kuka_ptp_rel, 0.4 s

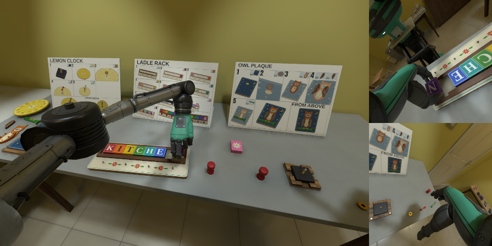R joints 115 90 -85 126 -114 101 -106, 421 -412 270, -1 0 -100, 69 -72 -1, 96, tips 15 -12 123, 21 106 124, 4 106 125, -13 107 122, -28 104 102. L joints 87 17 -86 51 106 -111 -139, 515 124 57, 0 -2 -100, 100 8 0, 40, tips 16 -20 124, 24 -74 125, 6 -74 125, -10 -43 56, -22 -42 51. Torso joints 232. Base. Head 11 32. Camera 149 18 494, 75 17 -63, 20 -98 -3

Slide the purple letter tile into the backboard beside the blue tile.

R: PTP_REL {A1 0.01, A2 0.09, A3 0.01, A4 0.04, A5 0.01, A6 -0.03, A7 -0.04}
L: PTP_REL {A1 -1.53, A2 -0.27, A3 0.26, A4 -1.87, A5 -0.92, A6 1.15, A7 -3.46}
L: GRIP(24.9)
